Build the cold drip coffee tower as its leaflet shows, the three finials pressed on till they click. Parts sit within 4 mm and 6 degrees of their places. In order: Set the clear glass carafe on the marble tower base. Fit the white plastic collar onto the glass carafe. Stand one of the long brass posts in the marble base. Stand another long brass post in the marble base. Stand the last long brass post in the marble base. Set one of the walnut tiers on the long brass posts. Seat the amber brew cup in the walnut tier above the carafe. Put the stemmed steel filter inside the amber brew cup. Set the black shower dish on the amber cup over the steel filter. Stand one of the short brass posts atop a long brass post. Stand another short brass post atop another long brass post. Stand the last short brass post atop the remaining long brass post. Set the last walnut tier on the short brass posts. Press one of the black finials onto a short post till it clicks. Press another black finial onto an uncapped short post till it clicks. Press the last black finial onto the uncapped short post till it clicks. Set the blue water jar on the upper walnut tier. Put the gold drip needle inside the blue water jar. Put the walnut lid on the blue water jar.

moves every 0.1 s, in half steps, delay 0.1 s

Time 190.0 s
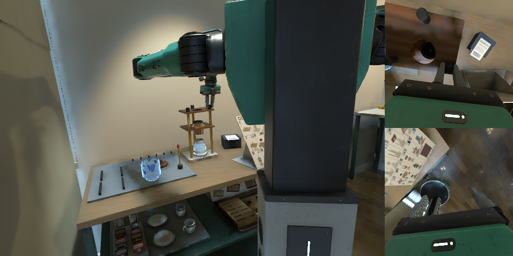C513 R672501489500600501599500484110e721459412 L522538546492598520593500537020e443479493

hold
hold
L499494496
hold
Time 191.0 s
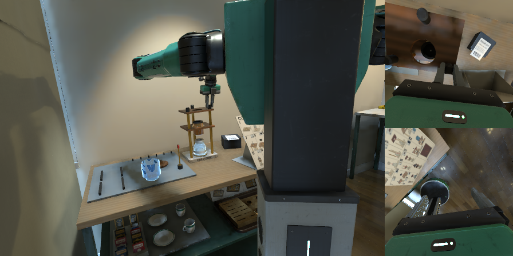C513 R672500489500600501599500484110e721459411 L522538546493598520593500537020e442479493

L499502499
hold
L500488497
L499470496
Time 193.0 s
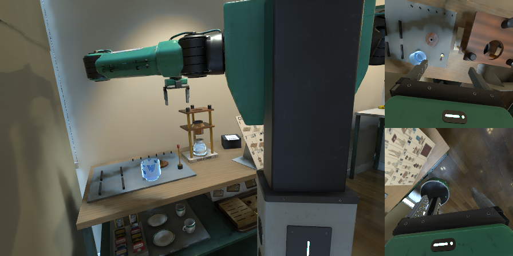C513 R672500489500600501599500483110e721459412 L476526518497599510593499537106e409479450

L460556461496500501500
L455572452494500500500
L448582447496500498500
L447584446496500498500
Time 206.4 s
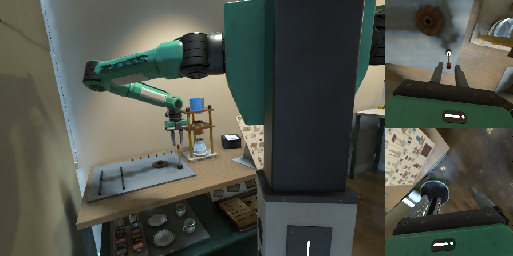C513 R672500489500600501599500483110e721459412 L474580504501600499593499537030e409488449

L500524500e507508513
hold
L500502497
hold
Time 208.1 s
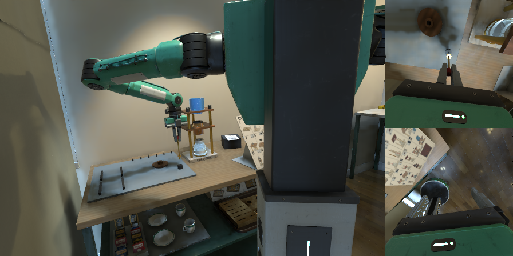C513 R672500489500600501599500484110e721459412 L475571504501600501593499536011e408485446

L515386519
L518386522
L519388523
Re500502503 L519388523e512478533
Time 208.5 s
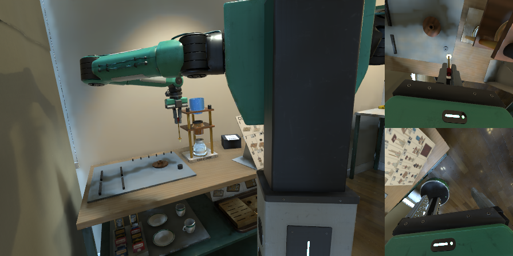C513 R672500489500600501599500483110e721459412 L477548508501600501593499536011e408482446

L519388523499498499500
L519386523
L519390523
L518398525
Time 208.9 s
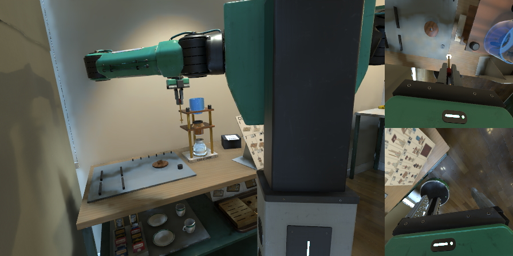C513 R672500489500600501599500484110e721460412 L481524513501600500593499537011e410478453

L518412525
L523422530
L531424542e536468559
L535428546e545460562
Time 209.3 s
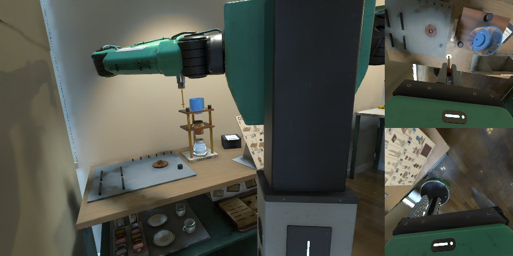C513 R672500489500600501599500484110e721460412 L485504519501600500593499537011e415473462

L534432545
L530444538
L524458532
L523482533501500501500
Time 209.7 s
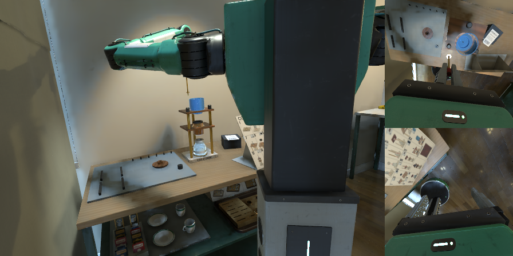C513 R672500489500600501599500483110e721460412 L493490529501600500593499536011e424466473

L527504540
L532520546
L535528549
L530526541
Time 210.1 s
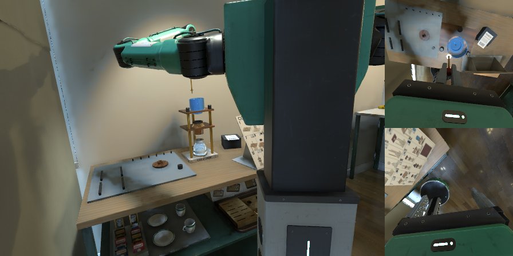C513 R672500489500600501599500483110e721460412 L498490538500600500593500536011e431464481

L520518525
L511508512
hold
hold
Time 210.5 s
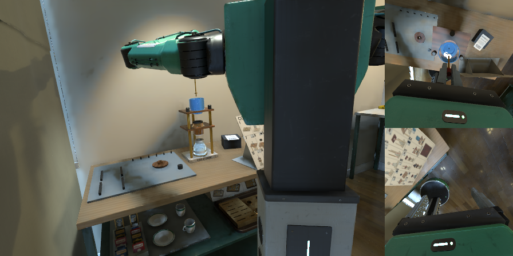C513 R672500489500600501599500484110e721460412 L504494545500600500593500536011e435465486

L499498499
hold
L499510499
L497528497
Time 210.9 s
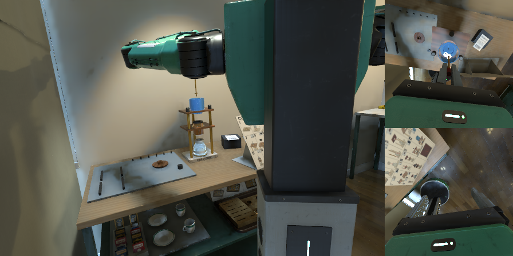C513 R672500489500600501599500483110e721460412 L504494545500600500593500536011e436465486

L497546497
L499556499e497514500
L499552499
L497536497
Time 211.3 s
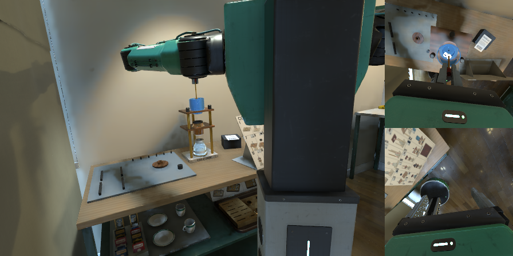C513 R672500489500600501599500483110e721460412 L503504545500600500593500537011e434469486

L499520496
L500508497
hold
hold
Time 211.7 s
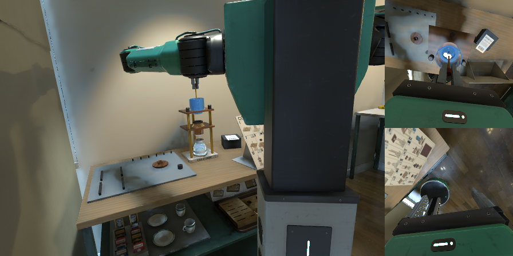C513 R672500489500600501599500483110e721460412 L503509545500600500593500537011e433470485

hold
L499510496
L499522496501500501500
L497530497
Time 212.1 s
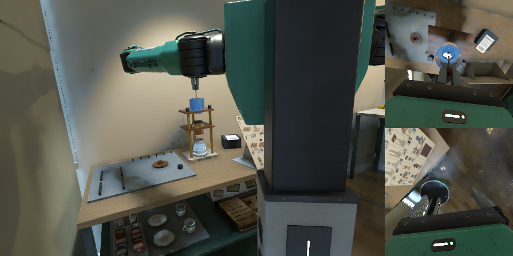C513 R672500489500600501599500483110e721460412 L503511545500600500593500537011e433471485

L500528497
L500526497
L500522497
L499520499
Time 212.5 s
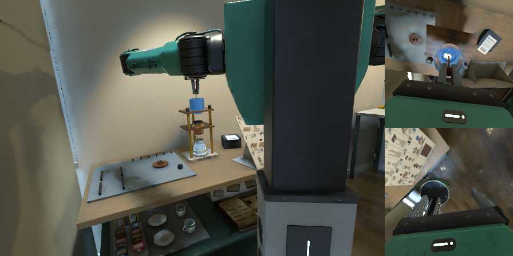C513 R672500489500600501599500483110e721460412 L503517545500600501593500537011e433473485

L500520497
L500518497
L499512499
L499506499
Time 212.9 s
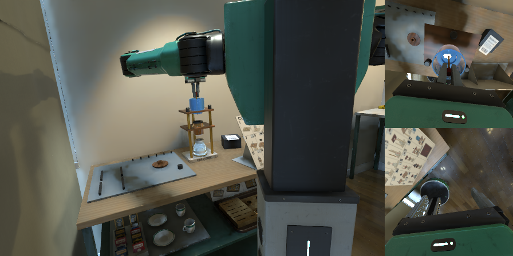C513 R672500489500600501599500483110e721460412 L503521545500600501593500537011e432475485

hold
hold
L500500497499500501513
hold
hold
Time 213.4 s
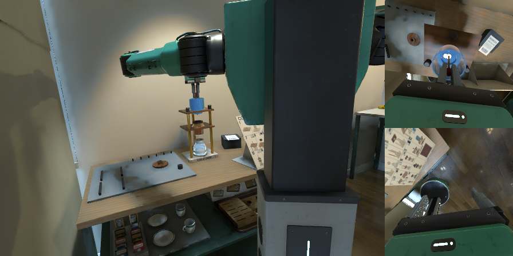C513 R672500489500600501599500483110e721460412 L503522545499600500593500537011e433475485

hold
hold
hold
hold
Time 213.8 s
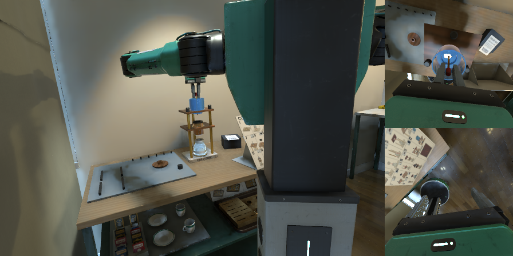C513 R672500489500600501599500483110e721460412 L504522545499600500593501537024e433475485

hold
L499486499
L499468499
L497448497
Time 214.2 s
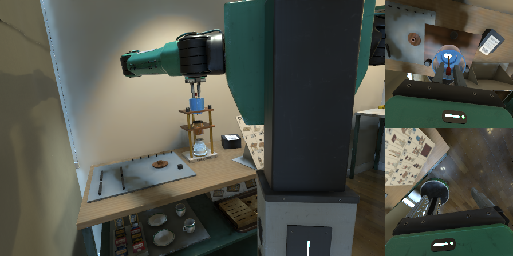C513 R672500489500600501599500483110e721460412 L503520545499600500593501537024e433475485

L497434497e504474502
L486438494500500500524e499472496
L468452489
L450472484
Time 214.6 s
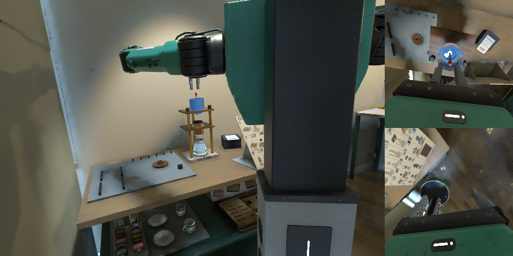C513 R672500489500600501599500484110e721460412 L501508545499600500593501536041e433470485

L437490482
L437504482
L447514484
L451530483
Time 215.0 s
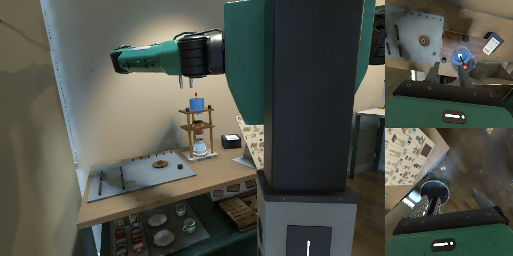C513 R672500489500600501599500483110e721460412 L489507542499600500593501536048e426471477

L444548478
L437566474501500499500
L436582472
L440592471
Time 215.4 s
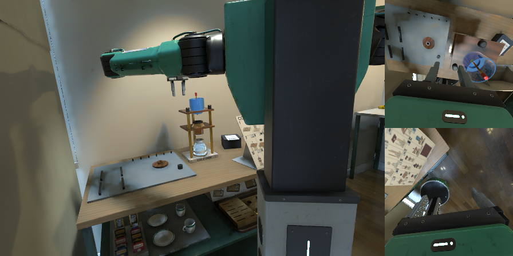C513 R672500489500600501599500483110e721460412 L477519538500600501593500536048e418475468

L447596473
L454598474e477516461
L458600476e484512468
L458602476500500500500
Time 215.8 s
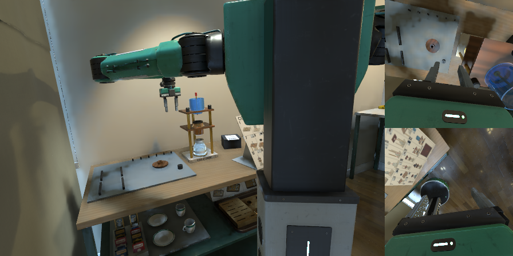C513 R672500489500600501599500483110e721460412 L466540532500600501593500536048e412481457

L458602473
L461602473
L463602475
L464604473
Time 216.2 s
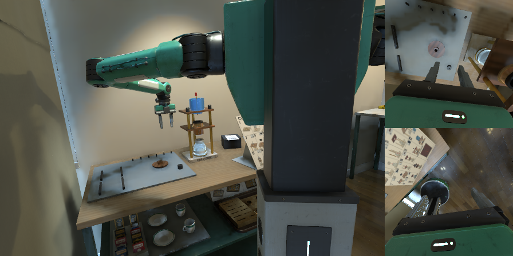C513 R672500489500600501599500483110e721460412 L458563527500600500593500537048e409484451

L466604472
L467602473
L468596475
L471586478e507514513
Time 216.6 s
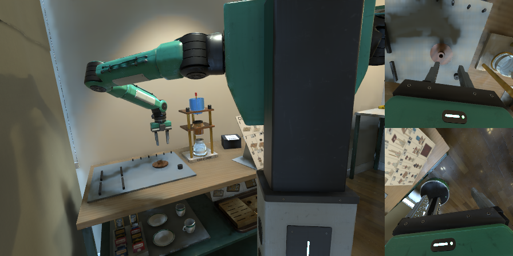C513 R672500489500600501599500483110e721460412 L450585522500600500593500537048e409488449

L477572481500502500500
L483552485
L489534488
L493518493
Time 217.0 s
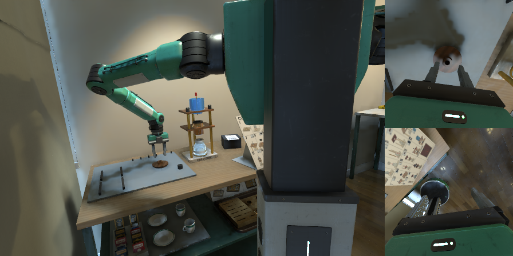C513 R672500489500600501599500484110e721460412 L446600519501600500593499536048e410490451

hold
L500500497
hold
hold
L501516499
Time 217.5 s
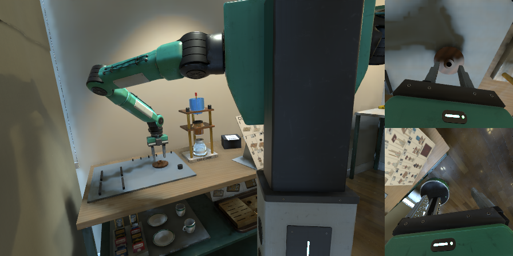C513 R672500489500600501599500483110e721460412 L445601518501600500593499536048e410491451

L501532499501500499500
L501534499
L501526499
L500514497
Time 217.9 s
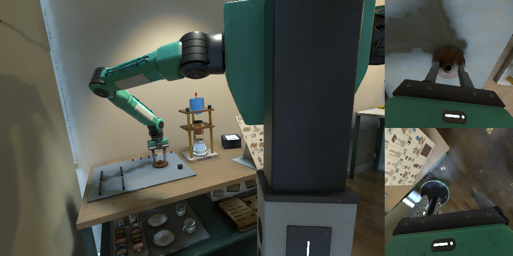C513 R672500489500600501599500483110e721460412 L445608519501600500593499536048e411493453

hold
hold
L501496499500500500460
L501498499500500500460
L501498499500500500460
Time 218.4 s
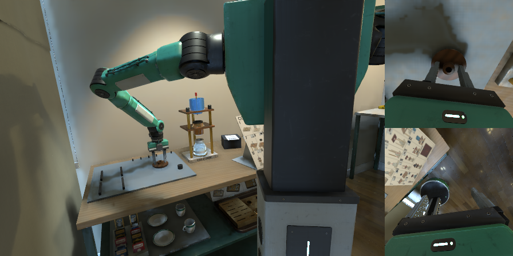C513 R672500489500600501599500484110e721460412 L445609519501600500593499536038e412494454

L500498497500500500471
hold
L500496500
L500490500
L501474499
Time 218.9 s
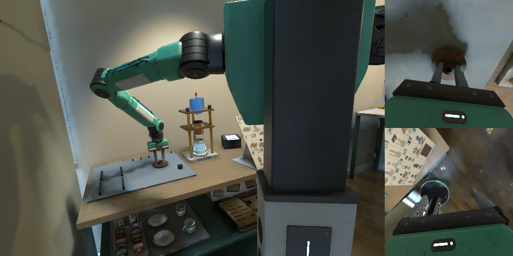C513 R672500489500600501599500483110e721460412 L445609519501600500593499536029e412494454

L503456500
L510432505
L517412509
L524400513
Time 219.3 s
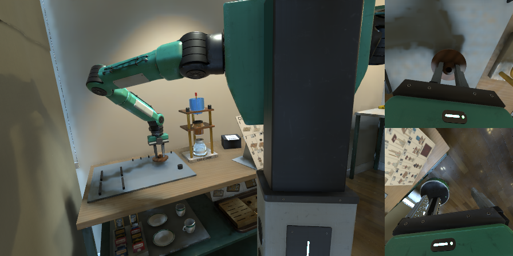C513 R672500489500600501599500484110e721460412 L447598520501600501593499536029e410491451

L529396517
L532394519
L532394519e500480506
L532394519e501480507
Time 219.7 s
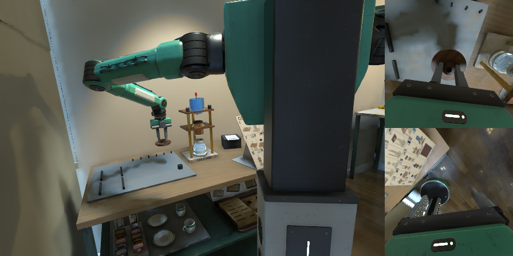C513 R672500489500600501599500483110e721460412 L453576523501600501593499536029e408487448

L532394519e504484513
L531396518
L531396518
L531396518
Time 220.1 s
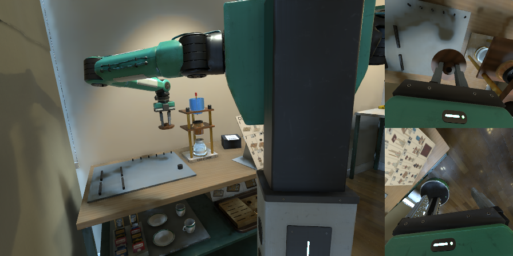C513 R672500489500600501599500484110e721460412 L459553528501600500593499536029e409483449

L532394519
L532394519
L533396518
L540400520e524474546
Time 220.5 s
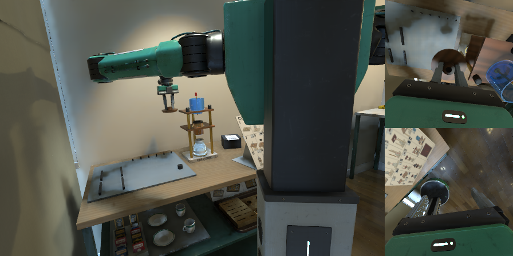C513 R672500489500600501599500483110e721460412 L465531532501600500593499536029e411480454

L547402521e531472556
L557410523e535470558
L563422523
L559432522
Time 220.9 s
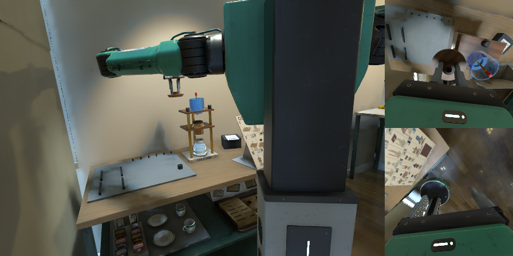C513 R672501489500600501599500483110e721460412 L476512537501600500593499536029e416475464

L552446517
L542466513
L536480510500500500500
L543498511
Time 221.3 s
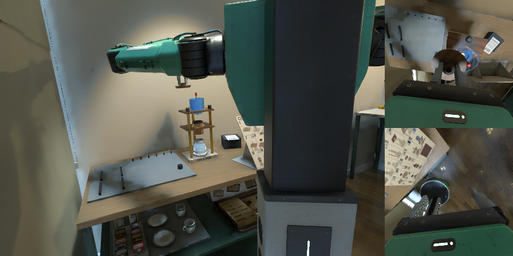C513 R672500489500600501599500484110e721460412 L487502541500600500593500536029e424470474

L555514515
L560520515
L556518510
L544512506500500500500
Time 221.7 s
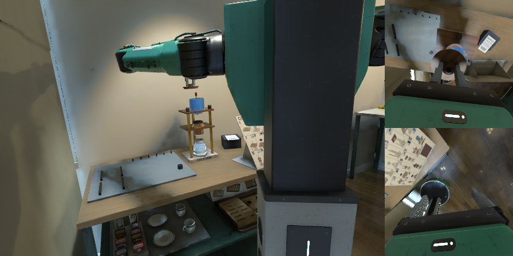C513 R672500489500600501599500483110e721460412 L498505544500600500593500536029e430470482

L527508502
hold
L500500497
hold
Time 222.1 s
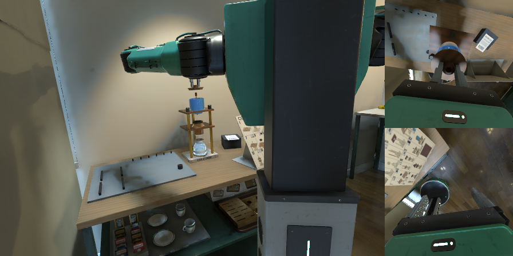C513 R672500489500600501599500484110e721460412 L503506545500600500593500536029e434470485

hold
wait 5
L500502497
L500506497501500501500
L500508497
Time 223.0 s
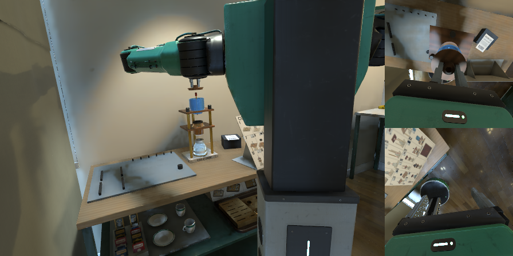C513 R672500489500600501599500483110e721460412 L503507545500600500593500536029e434471485

L500508497
L499512499501500499500
L499518499
L500528497e501502501
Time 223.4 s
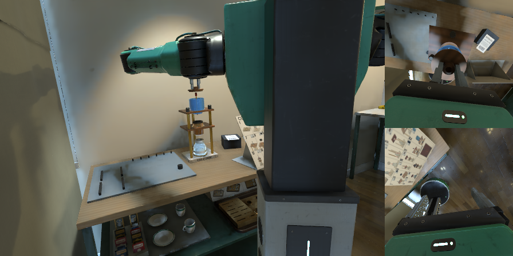C513 R672500489500600501599500483110e721460412 L503509545500600500593500536029e433472485

L500536497e501504501
L500538497e497516500
L500536497e499520501
L499526499e501508501
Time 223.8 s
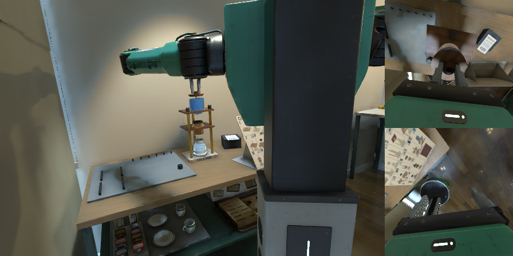C513 R672500489500600501599500483110e721460412 L503516545500600500593500536029e433474485

L497516497e503508503
L500502497e503504503
L500500497
hold
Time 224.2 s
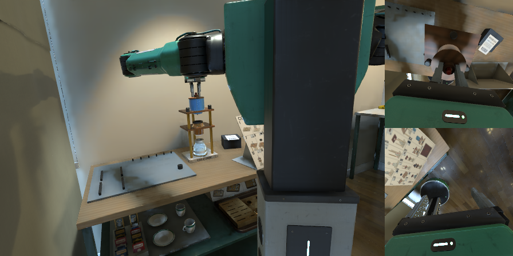C513 R672500489500600501599500484110e721460412 L503520545500600501593500536029e432475484

hold
L500500497500500500513
hold
hold
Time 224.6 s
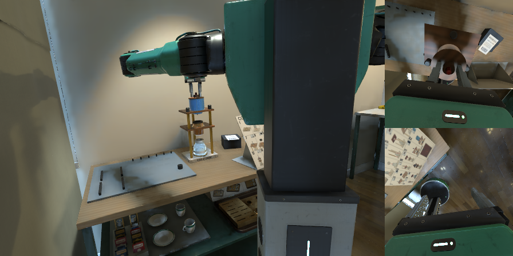C513 R672500489500600501599500483110e721460412 L503521545500600500593500536042e432475485

L499498499
L499496499
L499480499
L500462497
L499446496
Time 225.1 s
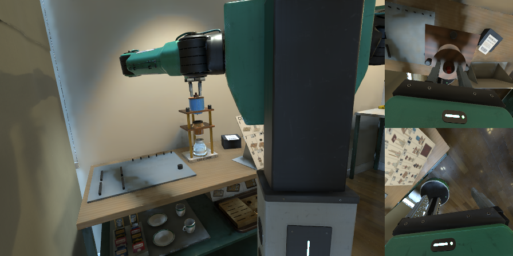C513 R672500489500600501599500483110e721460412 L503518545500600500593500536042e432475485

L496440493
L483446485
L470458474
L453474459
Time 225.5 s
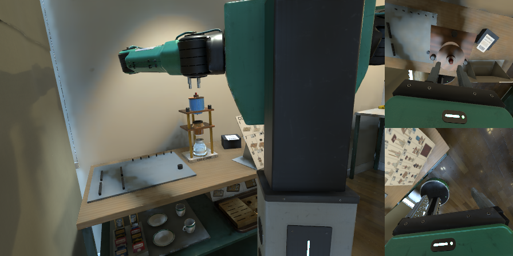C513 R672500489500600501599500484110e721460412 L501507543500600501593500536042e432471484

L439484450
L428486441e448498436
L423486435
L426486435
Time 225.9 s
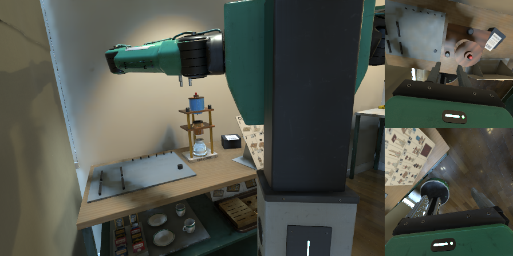C513 R672500489500600501599500483110e721460412 L488503533500600501593499536042e422471473

L433488440
L442490450
L455492460
L468494472
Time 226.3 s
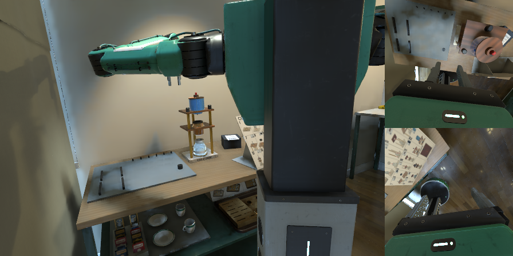C513 R672500489500600501599500483110e721460412 L474501521500600501593499536042e413473458

L479496481
hold
L497498494
hold
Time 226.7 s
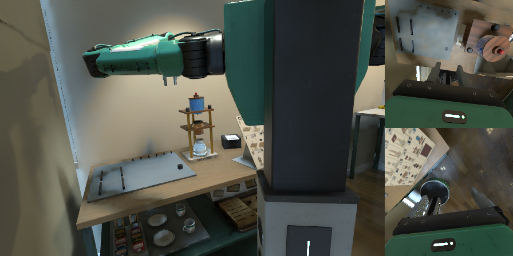C513 R672500489500600501599500483110e721460412 L471501518500600501593500536042e410474452

L500498497
hold
hold
hold
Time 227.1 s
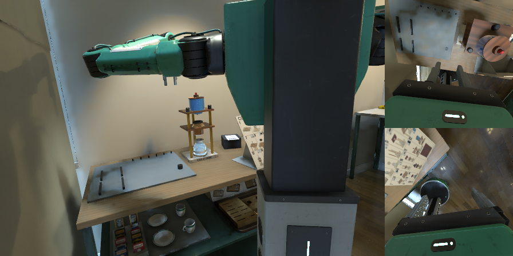C513 R672500489500600501599500484110e721460412 L471501518500600501593500536042e410474452

hold
hold
hold
hold
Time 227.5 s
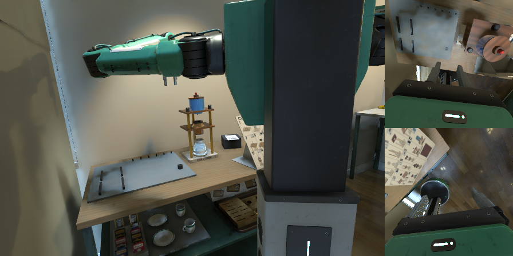C513 R672500489500600501599500484110e721460412 L471501518500600501593500536042e410474452

done
